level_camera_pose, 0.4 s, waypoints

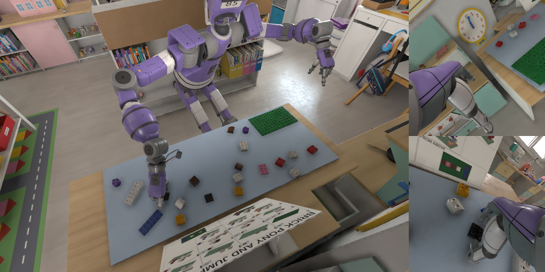R -202 742 300, 0 100 -1, -9 -1 -100, 29, tips 16 17 107, 16 77 108, 6 44 74, -10 40 66. L 551 592 856, 0 100 0, -26 0 97, 71, tips 15 12 123, 15 -104 124, 6 -44 74, -10 -41 66. Base. Camera 753, -4 77 64, 100 5 0
R450686325500600499491499400029t500500500i500500500m500500500r500500500 L638648464500600500474500597071t500500500i500500500m500500500r500500500 B500500500

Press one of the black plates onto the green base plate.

R449686325500600499491499400022t501505500i501494500r500501500 L638648464500600500474500596071i500498500
